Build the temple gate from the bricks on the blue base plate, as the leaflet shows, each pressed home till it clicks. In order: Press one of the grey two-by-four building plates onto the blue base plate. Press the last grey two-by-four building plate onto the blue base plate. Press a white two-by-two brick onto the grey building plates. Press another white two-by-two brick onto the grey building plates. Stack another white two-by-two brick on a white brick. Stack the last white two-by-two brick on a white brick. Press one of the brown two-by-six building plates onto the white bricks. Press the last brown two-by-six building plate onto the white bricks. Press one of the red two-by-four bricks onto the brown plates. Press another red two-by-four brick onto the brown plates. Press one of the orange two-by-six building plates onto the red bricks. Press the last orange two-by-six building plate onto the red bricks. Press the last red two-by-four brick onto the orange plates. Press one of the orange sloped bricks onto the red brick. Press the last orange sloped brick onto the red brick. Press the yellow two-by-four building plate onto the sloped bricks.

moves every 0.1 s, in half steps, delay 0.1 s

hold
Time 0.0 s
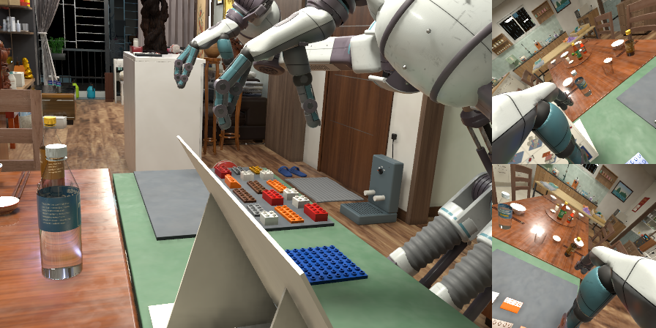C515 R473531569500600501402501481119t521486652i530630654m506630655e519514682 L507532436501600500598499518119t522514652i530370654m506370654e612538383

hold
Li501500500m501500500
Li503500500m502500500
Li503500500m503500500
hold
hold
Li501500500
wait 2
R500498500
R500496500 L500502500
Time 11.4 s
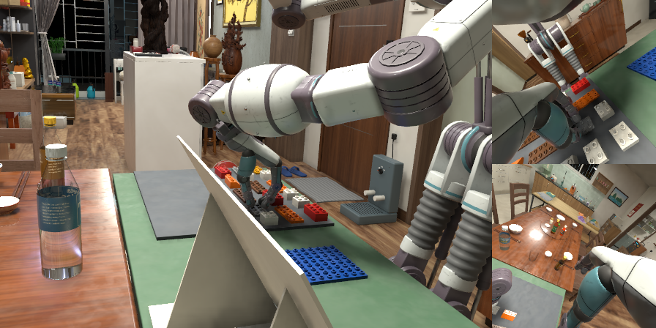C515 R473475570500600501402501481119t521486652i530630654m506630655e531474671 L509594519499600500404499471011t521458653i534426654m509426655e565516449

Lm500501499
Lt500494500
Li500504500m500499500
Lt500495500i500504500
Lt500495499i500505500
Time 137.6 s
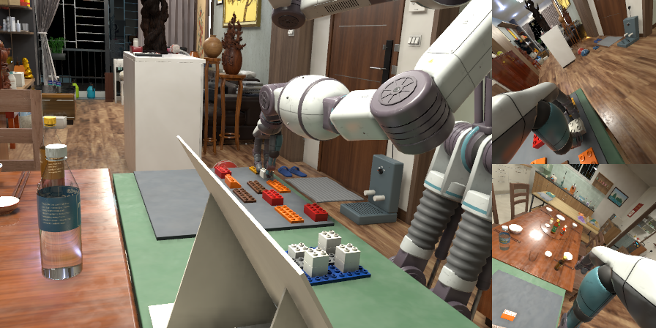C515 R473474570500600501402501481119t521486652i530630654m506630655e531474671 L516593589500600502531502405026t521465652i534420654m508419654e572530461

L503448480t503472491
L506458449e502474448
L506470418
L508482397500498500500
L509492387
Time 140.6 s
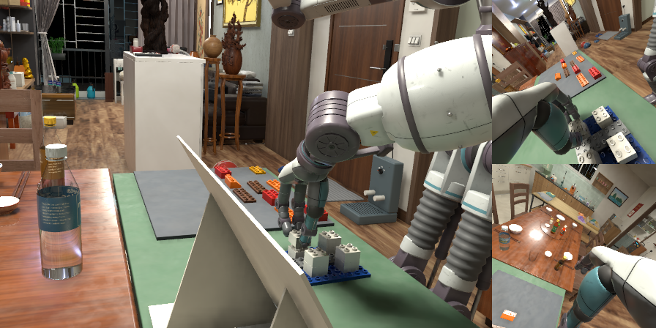C515 R473474570500600501402501481119t521486652i530630654m506630655e531474671 L527588459500600502536502407026t521466653i534420654m509419654e627489391

hold
Lt502472491m499512496
hold
hold
L501502499500498497500
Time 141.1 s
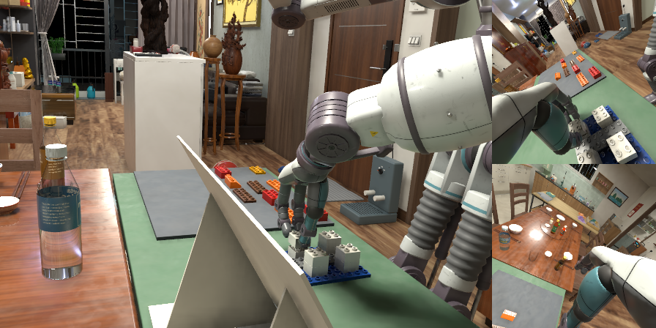C515 R473474570500600501402501481119t521486652i530630654m506630655e531474671 L527588459500600502536502407026t520465653i534420654m508419654e627489391

L501504499501498496500
hold
L500502500
L500504500
L500506500
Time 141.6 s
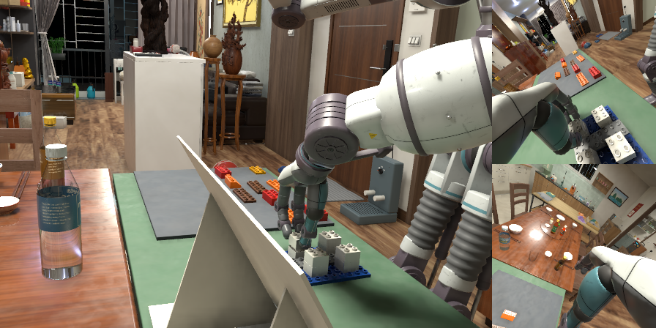C515 R473474570500600501402501481119t521486652i530630654m506630655e531474671 L527589458502600502537501407026t520465653i534420654m508419654e626490391

L501510501
L500514500
L500516500
L500518500
L500518500
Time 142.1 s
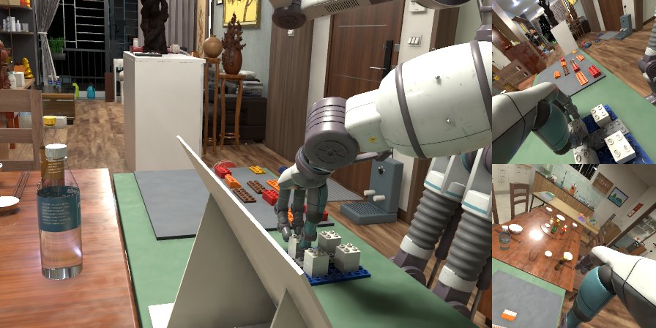C515 R473474570500600501402501481119t521486652i530630654m506630655e531474671 L527590458501600502537502407026t520466653i534420654m508419654e626491392

hold
L500518500
L500514500
L500506500
L500504500
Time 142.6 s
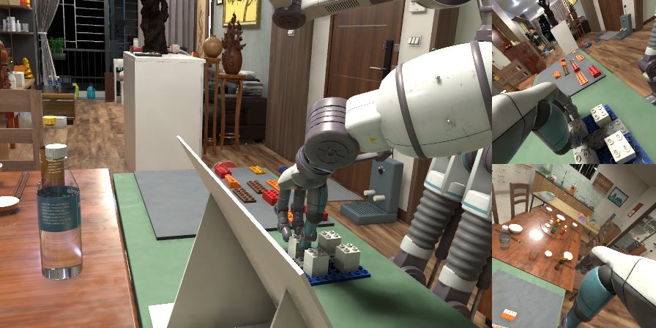C515 R473475570500600501402501481119t521486652i530630654m506630655e531474671 L527590458501600502537502407025t520466653i534420654m508420654e626491392

L500504500
hold
hold
hold
L500504500t502485496i499507498m500507497
L500502500t500499500i500501500m500501500
